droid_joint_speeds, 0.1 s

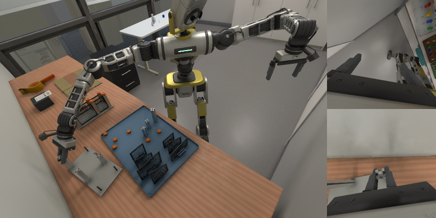R joints 95 66 -123 53 -91 32 29, 552 -658 916, 54 -35 -77, -54 -84 1, 20. L joints 39 102 -24 116 106 -99 21, 300 431 1069, 0 0 -100, 0 -100 0, 110. Torso joints 416. Base. Camera 923 -84 1551, -71 -8 -70, 2 99 -13

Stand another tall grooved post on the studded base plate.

[-0.04, -0.02, 0.01, -0.04, 0.04, -0.02, -0.02, 1.00, -0.01, -0.02, 0.03, 0.00, -0.01, -0.02, 0.02, 0.00, 0.000, 0.000, 0.000, 0.00]
